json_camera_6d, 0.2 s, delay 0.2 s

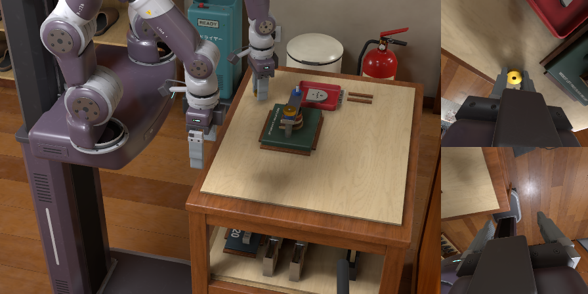R -37 4 1609, 0 80 60, -25 58 -78, 94. L 112 -155 2085, 0 80 60, 27 57 -77, 31. Base. Camera 1162, -1 -80 -60
{"right": {"position": [-0.037, 0.004, 1.609], "rotation": [0.969, 0.146, -0.199, -0.247, 0.581, -0.776], "gripper": 0.094}, "left": {"position": [0.112, -0.155, 2.085], "rotation": [0.964, -0.162, 0.212, 0.267, 0.575, -0.773], "gripper": 0.031}, "base": [0.000, 0.000, 0.000]}

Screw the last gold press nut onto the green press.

{"right": {"position": [-0.037, 0.004, 1.608], "rotation": [0.969, 0.146, -0.199, -0.247, 0.582, -0.775], "gripper": 0.094}, "left": {"position": [0.139, -0.200, 2.015], "rotation": [0.523, -0.512, 0.681, 0.852, 0.310, -0.422], "gripper": 0.001}, "base": [0.000, 0.000, 0.000]}
